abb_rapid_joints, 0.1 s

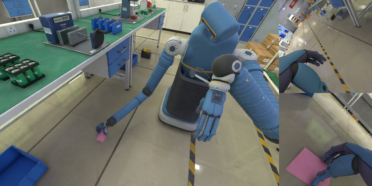R joints 31 15 20 77 -22 -68 75, 628 -680 20, 6 0 -100, 4 -100 0, 57, tips 15 6 145, 23 77 142, 6 80 142, -10 76 137. L joints 104 16 -51 108 42 -116 62, 777 -35 769, 0 0 -100, -100 0 0, 116, tips 15 27 139, 23 -111 142, 6 -111 142, -10 -112 137. Torso joints 21. Camera 1154 -184 1181, -72 -21 -67, -35 93 8
T_ROB_R: MoveAbsJ [31.2,14.6,20.3,77.3,-21.8,-68.2,74.9], vmax, fine, tool0;
T_ROB_R: g_MoveTo 56.8;
T_ROB_R: Set_thumb [15.3,6.4,144.8];
T_ROB_R: Set_index [22.7,76.7,142.2];
T_ROB_R: Set_middle [5.9,79.7,141.8];
T_ROB_R: Set_ring [-10.5,76.2,137.4];
T_ROB_L: MoveAbsJ [103.5,15.9,-51.3,108.0,42.4,-115.8,62.5], vmax, fine, tool0;
T_ROB_L: g_MoveTo 116.2;
T_ROB_L: Set_thumb [15.2,26.8,138.8];
T_ROB_L: Set_index [23.0,-110.9,142.2];
T_ROB_L: Set_middle [6.0,-110.9,142.1];
T_ROB_L: Set_ring [-10.5,-111.6,137.4];
Set_torso [20.6];

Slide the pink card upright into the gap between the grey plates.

T_ROB_R: MoveAbsJ [31.0,14.5,20.4,78.1,-21.7,-68.9,74.5], vmax, fine, tool0;
T_ROB_R: g_MoveTo 61.9;
T_ROB_R: Set_thumb [15.2,1.9,142.7];
T_ROB_R: Set_index [22.7,80.2,142.2];
T_ROB_R: Set_middle [5.9,80.8,141.8];
T_ROB_R: Set_ring [-10.5,81.1,137.4];
T_ROB_L: MoveAbsJ [103.4,15.9,-51.3,108.1,42.4,-115.8,62.5], vmax, fine, tool0;
